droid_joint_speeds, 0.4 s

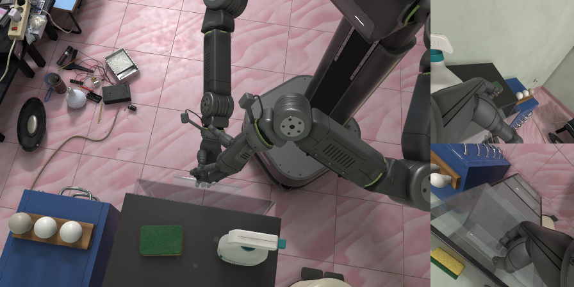R joints 49 9 -80 67 -158 18 32, 606 131 849, 66 74 14, 9 11 -99, 11, tips 13 25 105, 18 50 106, 3 47 105, -11 52 102, -23 56 92. L joints 57 46 -51 115 -142 73 -63, 593 133 1069, 38 -67 -64, -77 -61 18, 81, tips 13 10 103, 18 -89 104, 3 -90 105, -11 -90 102, -24 -88 86. Torso joints 746. Camera 723 362 1804, -20 -29 -93, -85 53 2

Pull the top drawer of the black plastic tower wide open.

[-0.71, 0.58, 0.60, 0.93, 0.11, 0.25, -0.63, 1.00, 0.000, 0.000, 0.000, 0.000, 0.000, 0.000, 0.000, 0.000, 0.000, 0.000, 0.000, 0.000, 0.000, -0.003, 0.000, 0.66, -0.38, -0.99, -1.01, -0.04, -0.11, 0.07, 0.00, 0.000, 0.000, 0.000, 0.000, 0.000, 0.000, 0.000, 0.000, 0.000, 0.000, 0.000, 0.000, 0.000, 0.000, 0.000, 0.001]
